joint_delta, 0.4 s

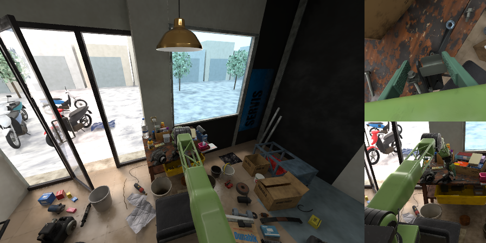R joints 10 78 50 -17 40 51, 1162 -246 63, 19 -22 -96, -76 -66 0, 77. Torso joints 816. Base. Camera 24 161 1019, 84 -34 -43, -37 -93 0

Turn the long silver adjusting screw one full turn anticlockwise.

R499503499498499507515 B500500500
